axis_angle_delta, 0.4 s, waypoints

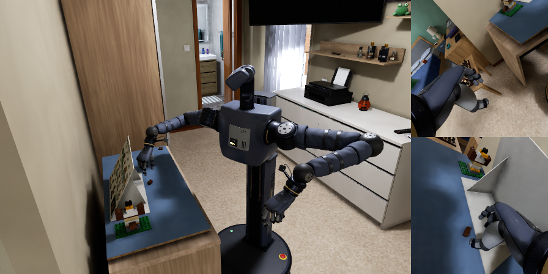R 344 -471 866, -1 0 -100, 96 28 0, 37, tips 15 11 124, 15 82 126, 6 43 74, -10 40 66, -21 39 59. L 388 334 934, 0 0 -100, -87 50 0, 43, tips 15 -18 125, 24 -75 125, 6 -76 125, -10 -40 66, -22 -39 60. Base. Camera 1202 710 1681, -69 -60 -40, -64 77 -5

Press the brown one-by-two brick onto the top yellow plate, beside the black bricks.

right position: 0.1 -0.2 -4.2; rotation: -0.43 -0.71 -0.55 0.6; gripper: 3.7; thumb: 0.0 0.0 0.0; index: 0.0 0.0 0.0; middle: 0.0 0.0 -0.1; ring: 0.0 0.0 0.0; little: 0.1 0.0 -0.1
left position: 0.0 0.0 0.0; rotation: 0.85 0.14 0.52 0.2; gripper: 4.3; thumb: 0.0 0.1 0.0; index: 0.0 0.0 0.0; ring: 0.0 0.0 0.0; little: 0.0 0.0 0.0
